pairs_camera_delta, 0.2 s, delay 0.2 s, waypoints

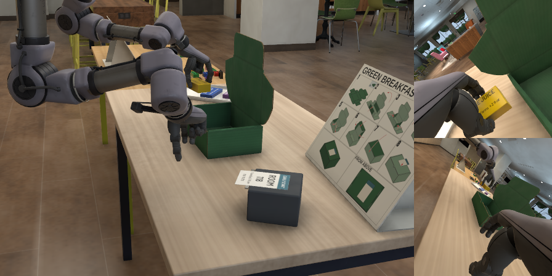R -57 21 1190, 4 86 50, 26 -50 83, 62, tips 15 8 125, 24 85 126, 5 85 126, -11 40 66, -27 37 59. L -29 -184 1660, -1 94 35, -90 14 -40, 42, tips 15 -17 124, 23 -75 125, 5 -74 126, -12 -43 56, -28 -40 51. Base. Camera 1345, 1 -94 -35

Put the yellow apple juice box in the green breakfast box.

R: position x=+0 y=+0 z=-1 rotation rx=-0.6 ry=-0.3 rz=+0.2 grip=-1 thumb thumb_x=+1 thumb_y=+0 thumb_z=+0 index index_x=+0 index_y=-1 index_z=+0 middle middle_x=+0 middle_y=+0 middle_z=+0 ring ring_x=+0 ring_y=+0 ring_z=+0 little little_x=+0 little_y=+0 little_z=+0 | L: position x=+2 y=+7 z=-38 rotation rx=+0.0 ry=+17.0 rz=+6.5 grip=-15 thumb thumb_x=+1 thumb_y=-13 thumb_z=-2 index index_x=+0 index_y=+6 index_z=-1 middle middle_x=+0 middle_y=+7 middle_z=-3 ring ring_x=+0 ring_y=+0 ring_z=+0 little little_x=+0 little_y=+1 little_z=+0 | base forward=+1 left=+0 turn_left=+0.0
